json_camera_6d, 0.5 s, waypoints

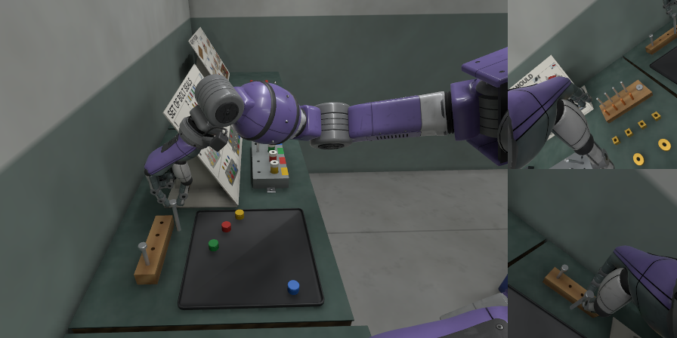R -161 62 606, 0 84 54, -100 5 -8, 4, tips 15 33 124, 16 58 126, 7 44 67, -10 40 58. L 101 190 227, 1 84 54, 100 -1 0, 96, tips 15 12 123, 21 -106 124, 4 -106 125, -13 -107 122. Base. Camera 516, -1 -84 -54
{"right": {"position": [-0.161, 0.062, 0.606], "rotation": [0.098, 0.535, -0.839, -0.995, 0.055, -0.082], "gripper": 0.004, "thumb": [0.015, 0.033, 0.124], "index": [0.016, 0.058, 0.126], "middle": [0.007, 0.044, 0.067], "ring": [-0.010, 0.040, 0.058]}, "left": {"position": [0.101, 0.190, 0.227], "rotation": [-0.006, -0.540, 0.842, 1.000, -0.013, -0.001], "gripper": 0.096, "thumb": [0.015, 0.012, 0.123], "index": [0.021, -0.106, 0.124], "middle": [0.004, -0.106, 0.125], "ring": [-0.013, -0.107, 0.122]}, "base": [0.000, 0.000, 0.000]}

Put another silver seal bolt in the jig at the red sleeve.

{"right": {"position": [-0.046, 0.033, 0.653], "rotation": [0.077, 0.536, -0.841, -0.997, 0.047, -0.061], "gripper": 0.000, "thumb": [0.016, 0.044, 0.121], "index": [0.018, 0.047, 0.122], "middle": [0.007, 0.044, 0.063], "ring": [-0.010, 0.041, 0.057]}, "left": {"position": [0.101, 0.190, 0.227], "rotation": [-0.007, -0.539, 0.842, 1.000, -0.013, -0.001], "gripper": 0.096, "thumb": [0.015, 0.012, 0.123], "index": [0.021, -0.106, 0.124], "middle": [0.004, -0.106, 0.125], "ring": [-0.013, -0.107, 0.122]}, "base": [0.000, 0.000, 0.000]}
